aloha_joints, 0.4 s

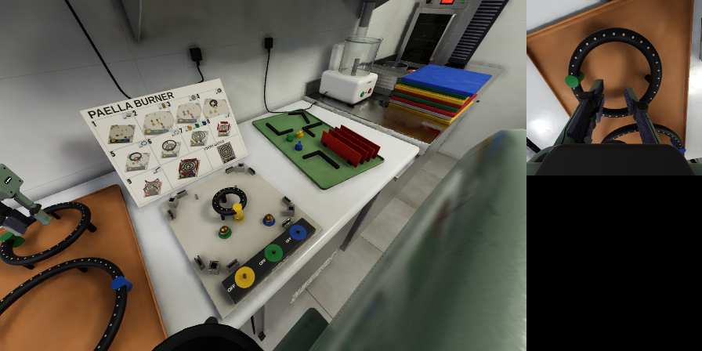R joints -59 103 80 76 -101 -103 0, 778 197 94, -1 -1 -100, -34 -94 1, 34. Torso joints 616. Base. Head -40 43. Camera 219 -53 488, 56 -47 -68, -64 -76 0
[-1.026, 1.792, 1.402, 1.323, -1.757, -1.790, 0.008, 0.28, 0.616, 0.000, 0.000, 0.000, -0.701, 0.750]

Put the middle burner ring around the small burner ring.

[-0.938, 1.786, 1.437, 1.016, -1.683, -1.795, 0.298, 0.28, 0.616, 0.000, 0.000, 0.000, -0.700, 0.750]
